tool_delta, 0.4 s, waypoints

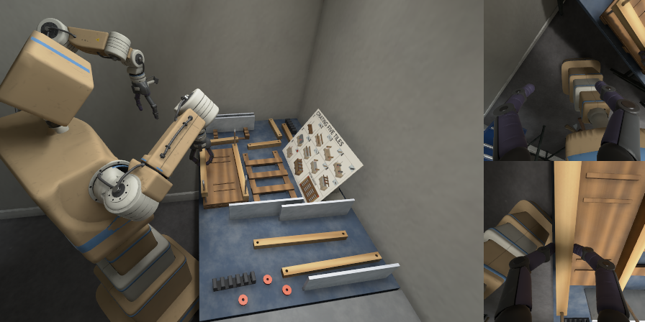R -167 711 759, 2 100 0, 99 -2 15, 21, tips 0 -20 146, 0 18 147. L -420 529 903, 0 100 0, 80 0 -61, 100, tips 0 59 146, 0 -58 147. Base. Camera 821, 1 68 74, 100 -2 0

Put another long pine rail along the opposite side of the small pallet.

R500500510500500500485t500507498i500487495 L500500500500500500501t500500500i500500500 B500500500
